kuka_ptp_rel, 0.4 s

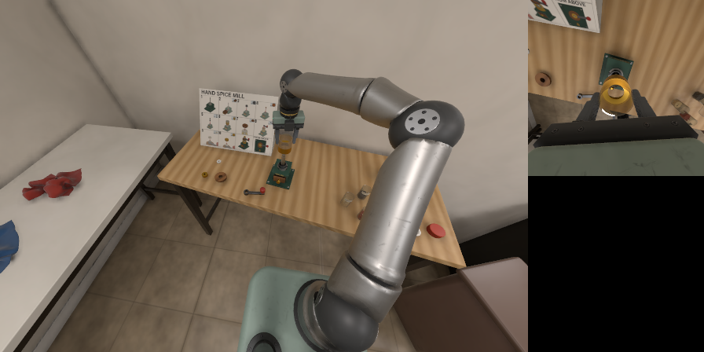R joints 24 45 67 85 -42 78 -144, 575 160 228, 0 0 -100, 18 -98 0, 58. Torso joints 550. Base. Head 9 51. Camera 7 161 696, 62 9 -78, 15 -99 0

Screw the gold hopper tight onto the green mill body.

PTP_REL {A1 -0.11, A2 0.94, A3 -1.00, A4 1.72, A5 -0.94, A6 -2.26, A7 0.76}
GRIP(48.0)
